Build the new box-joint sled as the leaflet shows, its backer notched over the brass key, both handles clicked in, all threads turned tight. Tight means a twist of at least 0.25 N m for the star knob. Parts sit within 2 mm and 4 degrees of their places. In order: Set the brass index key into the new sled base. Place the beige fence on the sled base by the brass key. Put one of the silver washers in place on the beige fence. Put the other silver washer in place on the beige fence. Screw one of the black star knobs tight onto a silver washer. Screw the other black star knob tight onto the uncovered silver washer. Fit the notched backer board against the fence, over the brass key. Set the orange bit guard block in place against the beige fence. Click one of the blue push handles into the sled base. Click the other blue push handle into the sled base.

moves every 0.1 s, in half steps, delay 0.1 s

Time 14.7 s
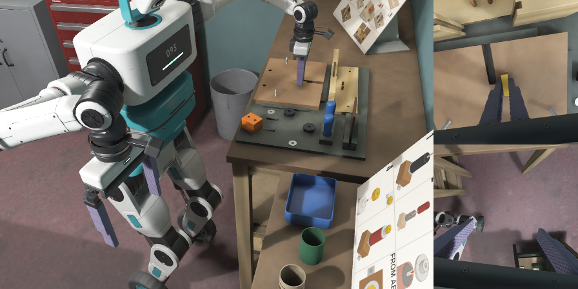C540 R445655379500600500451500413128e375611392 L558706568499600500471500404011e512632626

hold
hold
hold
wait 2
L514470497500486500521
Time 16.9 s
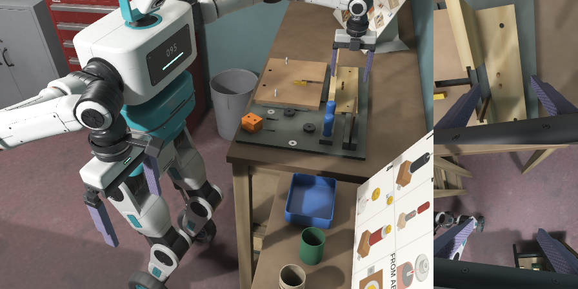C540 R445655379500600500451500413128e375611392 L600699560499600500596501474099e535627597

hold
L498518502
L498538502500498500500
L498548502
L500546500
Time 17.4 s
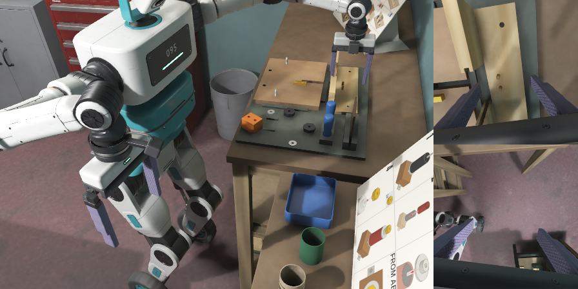C540 R445655379500600500451500413128e375611392 L599703561500600500597500474099e535629598

L500532500
L500516500
L500506500
hold
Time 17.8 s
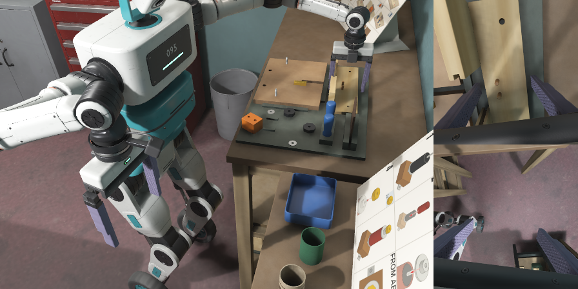C540 R445655379500600500451500413128e375611392 L599711561500600500597500474099e535632597

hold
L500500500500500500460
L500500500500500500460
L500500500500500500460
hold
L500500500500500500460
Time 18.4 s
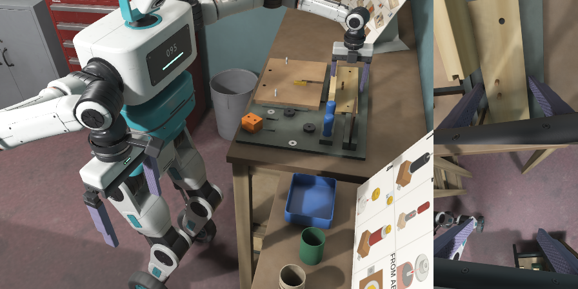C540 R445655379500600500451500413128e375611392 L599711561500600500597500474081e535632597

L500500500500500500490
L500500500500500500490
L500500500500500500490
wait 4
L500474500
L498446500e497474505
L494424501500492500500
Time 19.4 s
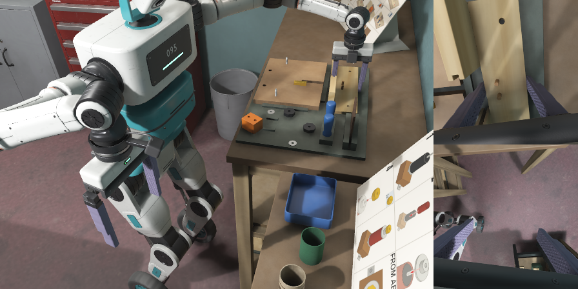C540 R445655379500600500451500413128e375611392 L599709561500600500597500474079e535631598

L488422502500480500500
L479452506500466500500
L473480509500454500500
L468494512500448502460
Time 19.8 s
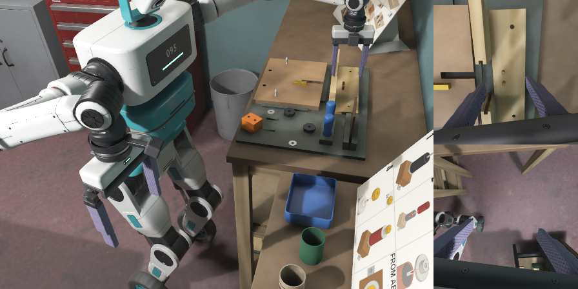C540 R445655378500600500451500413128e375611392 L597695562501600500599499489074e532625601

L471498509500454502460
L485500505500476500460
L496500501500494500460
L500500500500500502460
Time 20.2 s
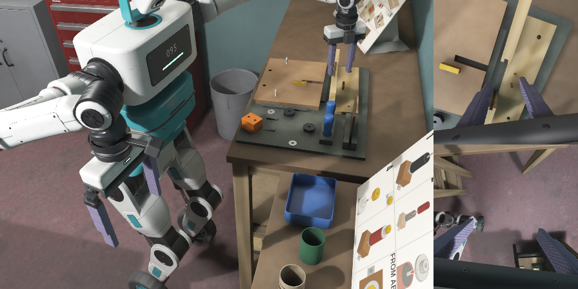C540 R445655379500600500451500413128e375611392 L591694563501600500598499519044e529626606

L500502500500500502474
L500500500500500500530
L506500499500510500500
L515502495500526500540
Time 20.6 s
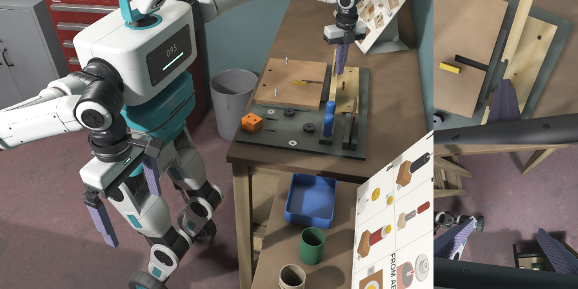C540 R445655378500600500451500413128e375611392 L591694563500600500598500519000e530626606

L528508489500546500540
L542512486498564500540
L537520489498556500540
L519526494500530500536
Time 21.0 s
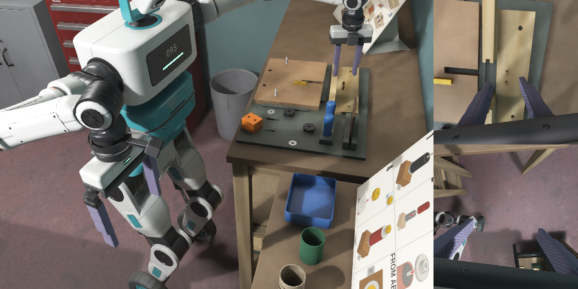C540 R445655379500600500451500413128e375611392 L597695561499600500599501487064e533627600

L506520497
hold
L500500500500500498500
L500500502
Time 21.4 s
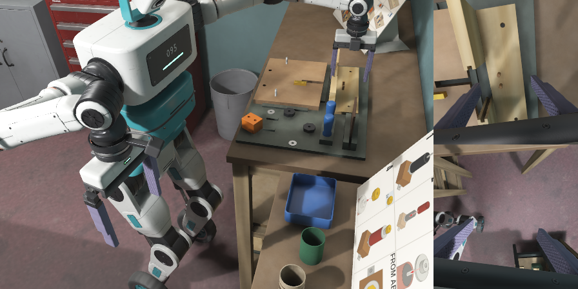C540 R445655379500600500451500413128e375611392 L600699560499600500596501474100e535628597

hold
L500512500
L500532500
L500544500502500500500
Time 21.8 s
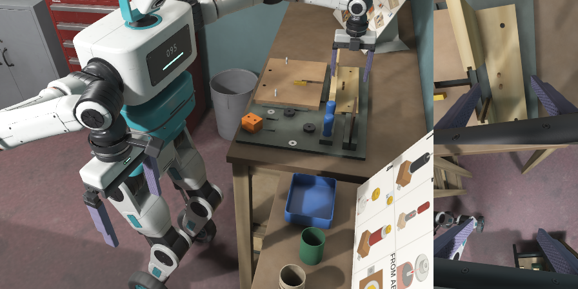C540 R445655379500600500451500413128e375611392 L600700561500600499596500474100e534629598

L500548500e501512496
L502538500e501508496
L500524502e502506498
L500512500e498500500
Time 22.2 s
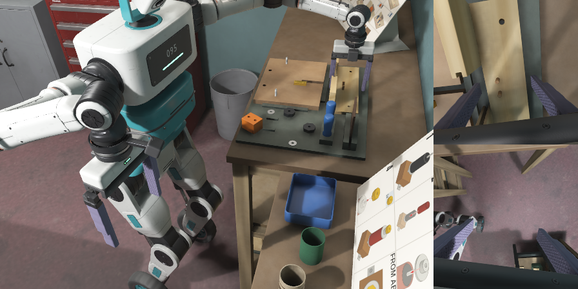C540 R445655378500600500451500413128e375611392 L600710561500600500596500474100e535631597

Le500500500
hold
L500500500500500500460
L500500500500500500460
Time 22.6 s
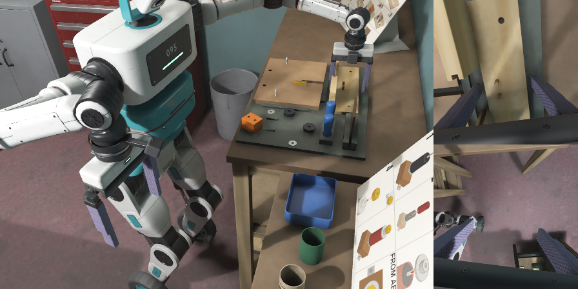C540 R445655379500600500451500413128e375611392 L600711561500600500596500474100e535632597

L500500500500500500460
L498500500500500500460
L500500500500500500460
L500500502500500500490
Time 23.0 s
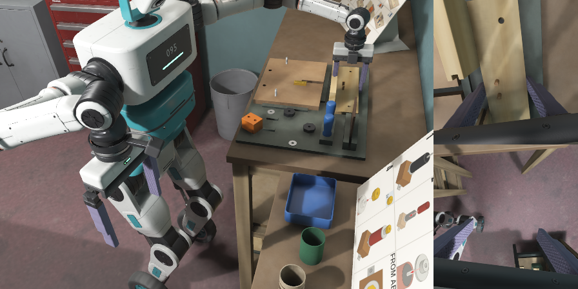C540 R445655379500600500451500413128e375611392 L600711561500600500596500474079e535632597

L500500502500500500490
L500500500500500500490
L500500500
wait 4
L496474503500492500500
L491446504500482500500
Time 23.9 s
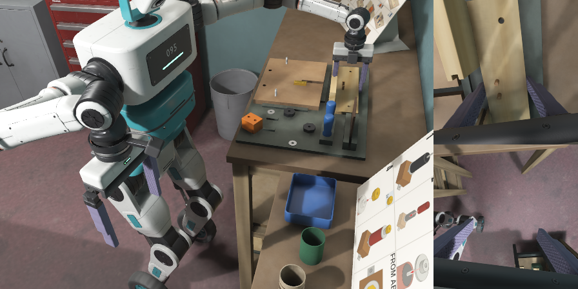C540 R445655379500600500451500413128e375611392 L600711561500600500597500474079e535632597

L481426506500468500500
L469424508500454500500
L465444511498446500500
L463470511498444502500
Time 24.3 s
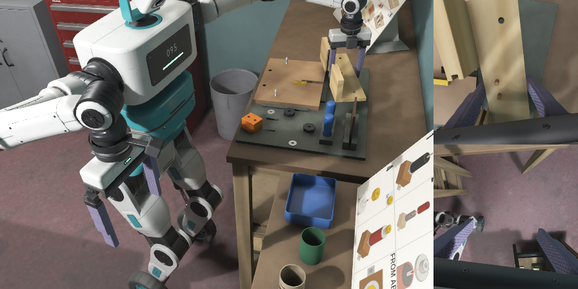C540 R445655378500600500451500413128e375611392 L595696562501600500600499503079e532627603

L465490511498444502500e479494530
L465496511500444502500e479492528
L463498511500446502500
L465496511500446502500
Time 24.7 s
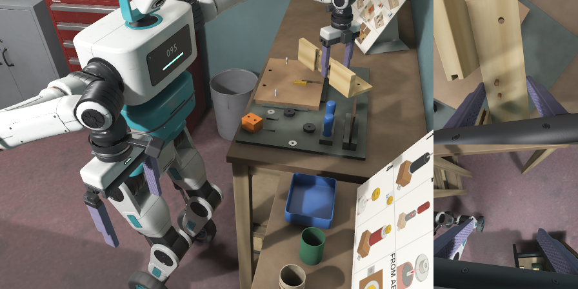C540 R445655379500600500451500413128e375611392 L587694565501600500590499545079e527626610

L465496511498444500500
L465498511498444500500
L466498512498446502500
L465498511498446502500
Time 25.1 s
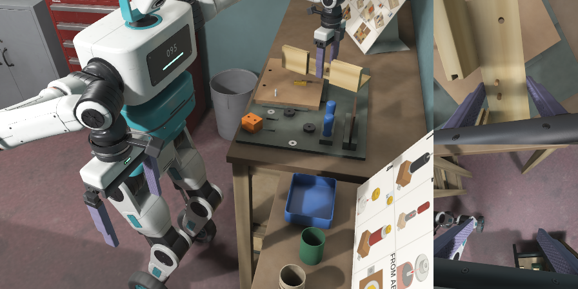C540 R445655379500600500451500413128e375611392 L580694567501600500563499578079e523627616

L465498511500444502500
L463498511500444502500
L463498511498446500500
L465498511498446500500
